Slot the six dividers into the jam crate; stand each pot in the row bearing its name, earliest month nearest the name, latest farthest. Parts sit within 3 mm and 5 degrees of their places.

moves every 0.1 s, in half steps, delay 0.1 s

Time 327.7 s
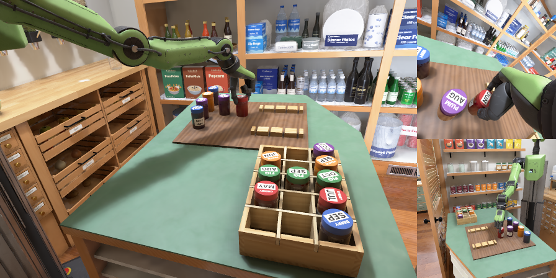C527 R527579481500600500581500558025t515519624i515573626m507543574r490541566e449519425

Rm500500497r500500497
R500494500t502518496i502483496m500500497r500500497
R500488500m500500497
R500478498t501517496m500500497r500500497
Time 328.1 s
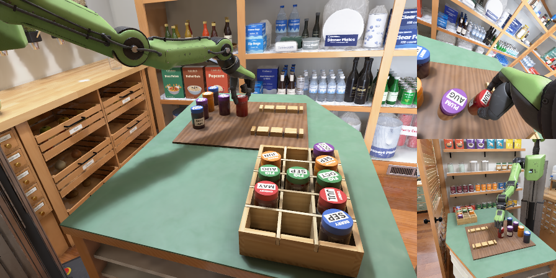C527 R527579481500600500581500558023t516520624i516572625m507543570r490541561e449519425

R499468494502502500500i502482496m500500497r500501497
R500452484502504500500
R501442472500506500500m500500497r500501497
R503438451500510500500
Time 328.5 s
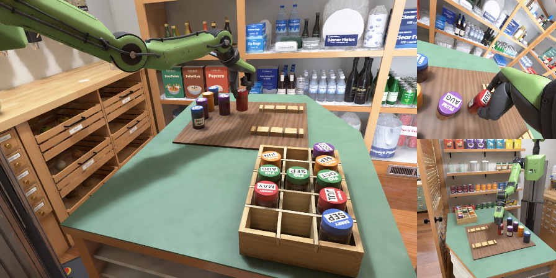C527 R527572479500600500583500556023t516520624i516572625m507543567r490542558e447522424

R506442431500516500500
R508450411500522500500m500501498r500501499
R509458401500526500500
R508470393498530500500
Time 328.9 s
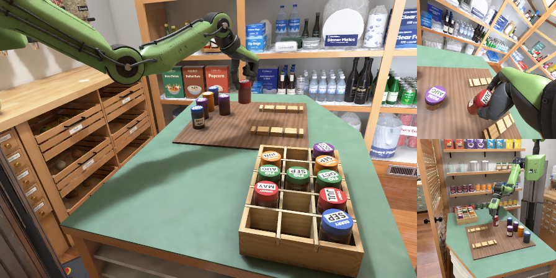C527 R529560464500600501589499546023t515520624i516572625m507544564r490542556e446528417

R508478389498532502500
R507488387498534502500
R509492387500536500500
R509496387500536500500
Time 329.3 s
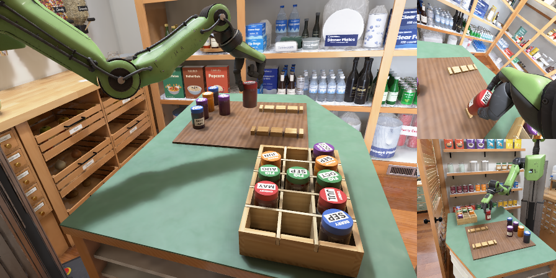C527 R530557441500600500597500524023t515520624i516572625m507544563r490543556e446534404

R509498387498538500500
R508498391498538500500
R508498393500538500500
R508498397500538500500
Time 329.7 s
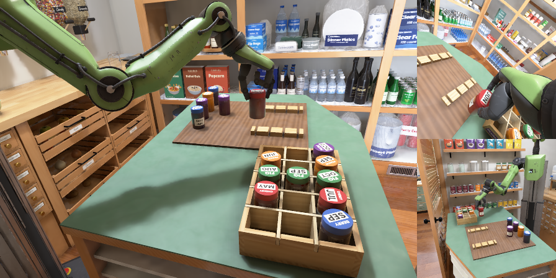C527 R532556418500600500600500497023t515520624i516572625m507544563r490543556e446536389

R507498399500540500500
R507498401500540500500
R507498403498538500500
R505500407498538502500
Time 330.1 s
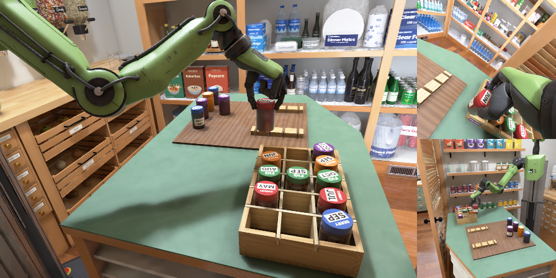C527 R533556398501600501595500469023t515520624i516572625m507544563r490543556e447535376

R505498409500538500500
R506498411500538500500
R504498411498538500500
R504498411500538500500
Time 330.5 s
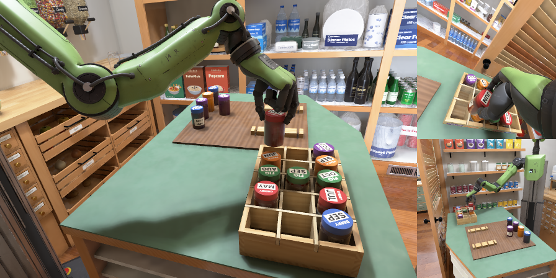C527 R535557379500600500583500444023t515520624i516572625m507544563r490543556e448532367

R504498413500540500500
R506498413500540500500
R506496411498538500500
R504498411498536500500
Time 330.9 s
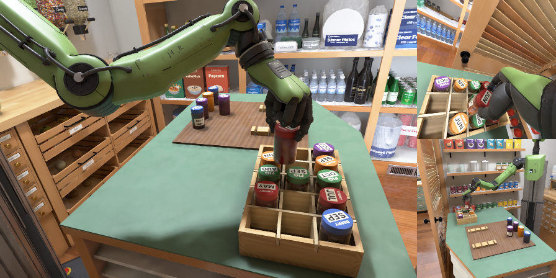C527 R536557361500600501564500423023t515520624i516572625m507544563r490543556e450527360

R502498413498534500500
R501498430500528500500
R501496450500520500500
R500498476
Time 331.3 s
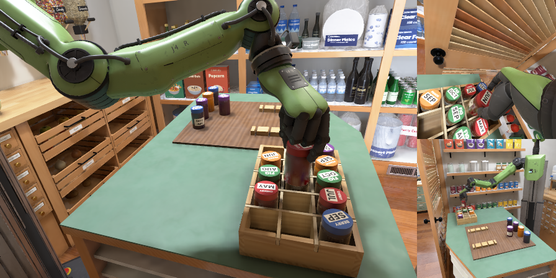C527 R537557345500600500545501411023t515520624i516572625m507544563r490543556e452522355

R499496492
hold
hold
hold
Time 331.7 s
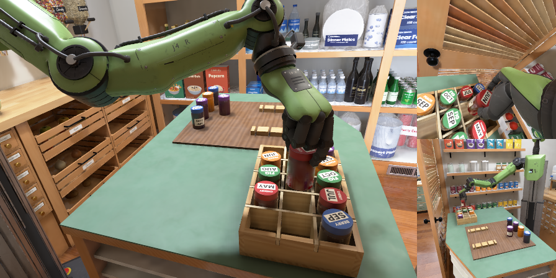C527 R537557343500600500543500410023t515520624i516572625m507544563r490543556e453520355

hold
R498516500500498500500
R498538500500494500500
R498562502498490500500
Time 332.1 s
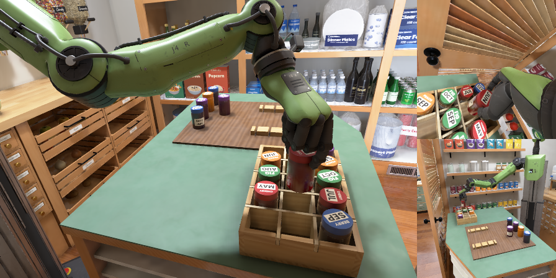C527 R537559343500600500544500410023t515520624i516572625m507544563r490543556e453521355

R500574500498486500500
R500576500500484500500
R500566502500486500500
R498546502500488498500
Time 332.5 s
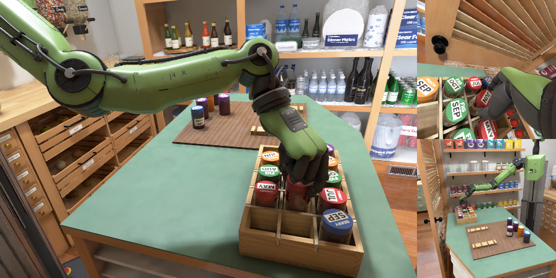C527 R537574343499600499552500415023t515520624i516572625m507544563r490543556e450525355

R498528500500492498500
R498512502
R500502502
hold
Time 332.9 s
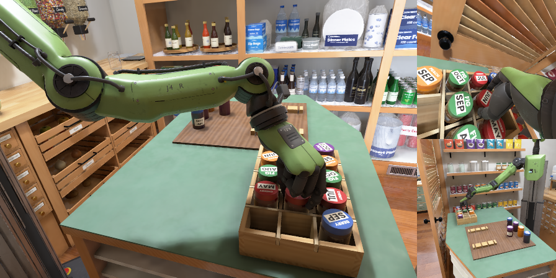C527 R537579343500600499556499417023t515520624i515572625m507544563r490543556e448527356

hold
Rt501509499i501491499
Rt501500500i500499500
Rt500498500i500501500
Rt500497500i500502500
Rt500497500i500503500
R500498500t500495500i500506500m500499503r500499502
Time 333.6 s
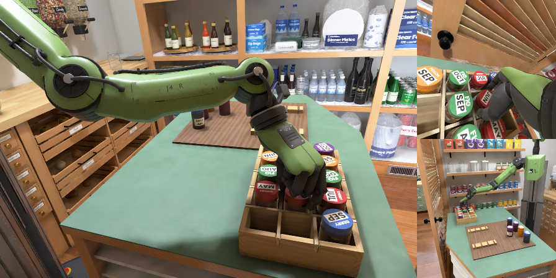C527 R537580343500600499556499417027t515517624i515575626m507544563r490543556e448527356

R500484500500504500500i500506500m500500506r500499505
R500468500500506500500i500504500m500500506r500499505
R498452504500508500500m500500506r500499506
R493444513500508502500m500500505r500499505
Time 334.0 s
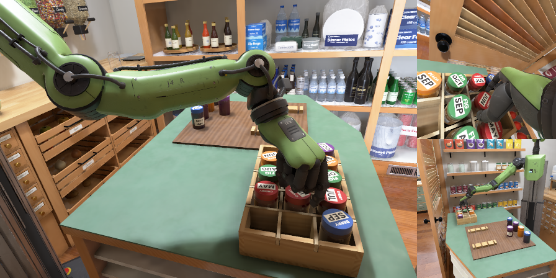C527 R537576343500600499554499416034t515513624i515581626m507544569r490542561e448526356

R483448538498498504500r500499504
R474460561496486504500m500500502r500499503
R467478575497474506500
R467488575495466507500r500500501
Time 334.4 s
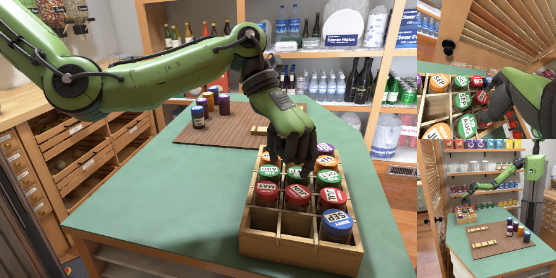C527 R533566352498600497557499418034t515513624i515581626m507544573r490540566e448527355

R469498571495462507500m500500501
R472502565495462507500
R476502563495462507500
R478504560495462507500
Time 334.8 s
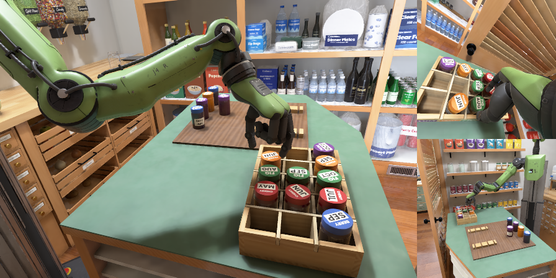C527 R526565366495600492577499436034t515513624i515581626m507544574r490540566e443532356

R477504556494462505500
R479504554494462503500
R479504552494462503500
R479506552494462503500
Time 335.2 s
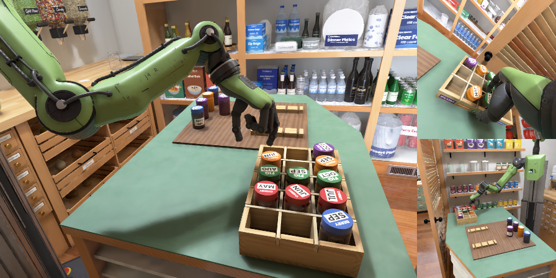C527 R522566377495599486592499460034t515513624i515581626m507544574r490540566e438537358

R477506552492462503500
R477504552492462503500
R477504552492462503500
R477504552492462501500
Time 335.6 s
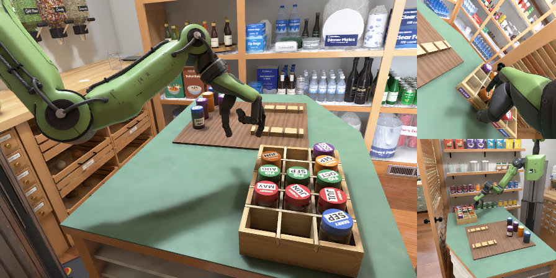C527 R517566387498598480599499487034t515513624i515581626m507544574r490540566e434541361

R477504552492462501500
R477504552492462499500
R477506554494462499500
R475506555492462499500
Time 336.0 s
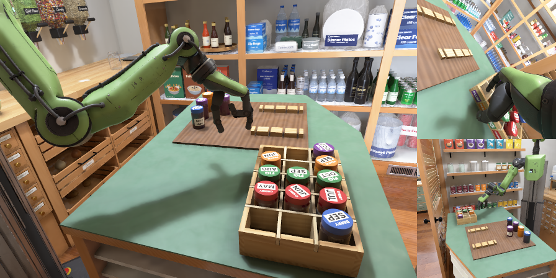C527 R513567397504597474599499515034t515513624i515581626m507544574r490540566e430545366

R473504555492462499500
R473504555492462497500
R471504557494464497500
R471506559494464497500
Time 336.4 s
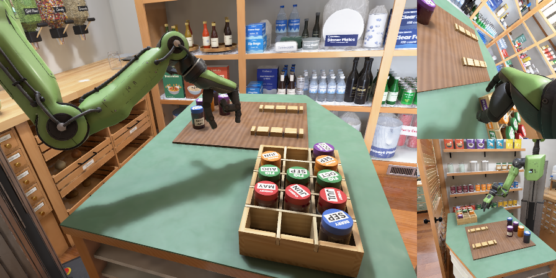C527 R508568408514595471591499541034t515513624i515581626m507544574r490540566e425549371

R470506561494462497500
R470506563493462495500
R468506565493462495500
R466506567493462495500
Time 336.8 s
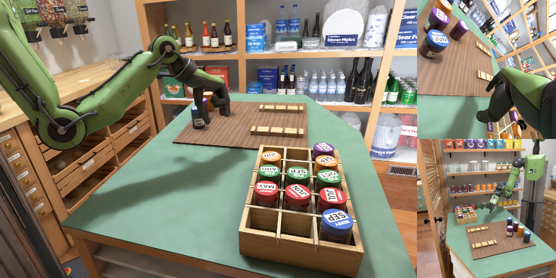C527 R502569420525593471577499564034t515513624i515581626m507544574r490540566e419553379

R464506570493462495500
R463504574495462492500
R461506576495464492500
R461506576497466494500
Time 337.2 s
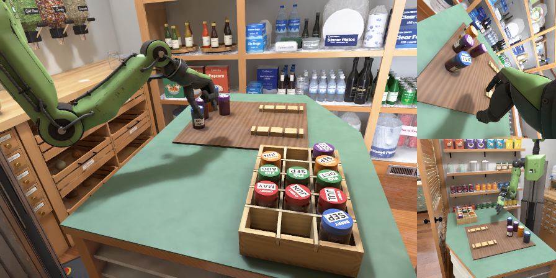C527 R495570435537590475557499582034t515513624i515581626m507544574r490540566e411555390

R468506561498472496500
R478504544498482498500
R488502525500490498500
hold
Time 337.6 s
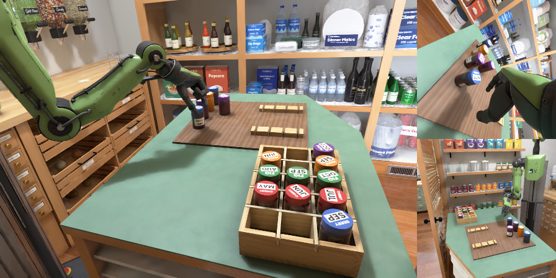C527 R490571446543588480541500591034t515513624i515581626m507544574r490540566e404555400

hold
hold
B500500505
B500500518
B500500533
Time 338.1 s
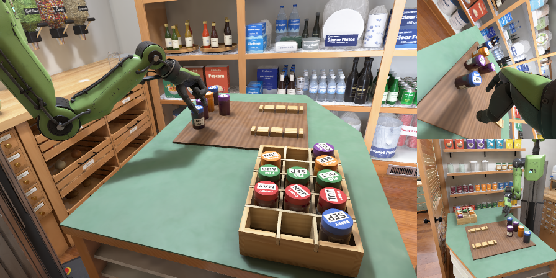C527 R490571447544588481540499591034t515513624i515581626m507544574r490540566e403555401

R500500502 B500500540
B500500533
hold
hold
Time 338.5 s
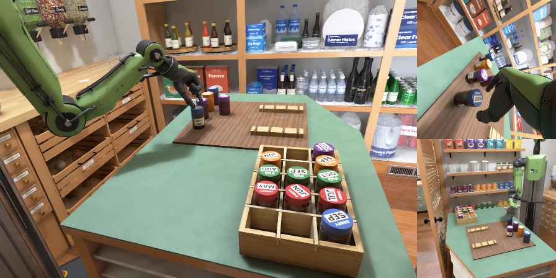C527 R486571461545588486531499595034t515513624i515581626m507544574r490540566e404555406

R500500496
R500500498
hold
hold
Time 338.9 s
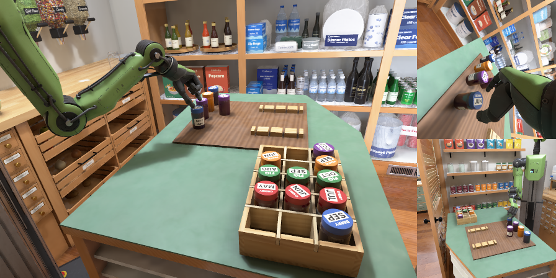C527 R486571461545588486531499595034t515513624i515581626m507544574r490540566e404555406

R498518500
R498536500
R498542500
R498534500
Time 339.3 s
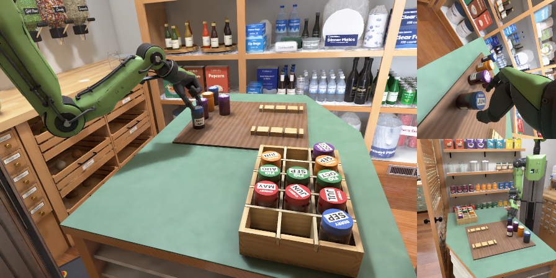C527 R486575461545588486531500595034t515513624i515581626m507544574r490540566e403556405

R498522500
R500508500
hold
hold
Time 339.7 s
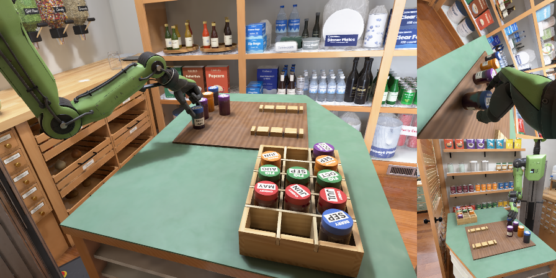C527 R485579461545588486531500595034t515513624i515581626m507544574r490540566e402556404

Rt500505500i500495500
hold
Rt500505500i500495500
Rt500504500i500495500
Rt500503500i500498500
